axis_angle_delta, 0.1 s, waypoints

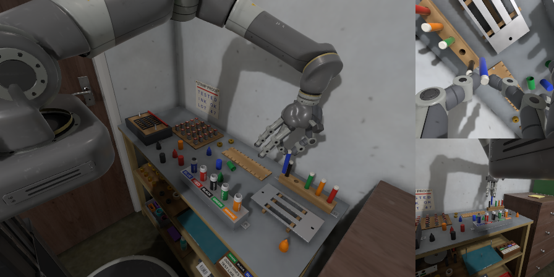R 661 -213 178, -3 3 -100, -75 67 4, 8, tips 0 -17 175, 30 102 173, 0 14 177, -30 102 173. Base. Camera 80 -430 584, 57 61 -55, 74 -67 2

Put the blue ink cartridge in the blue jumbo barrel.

position: -6.7 7.5 2.0; rotation: -0.02 0.97 -0.23 0.2; gripper: 0.0; thumb: 0.0 1.4 -0.6; index: 0.0 -0.8 0.3; middle: 0.0 -2.3 -1.1; ring: 0.0 -0.8 0.3
base: 0.0 0.0 0.0
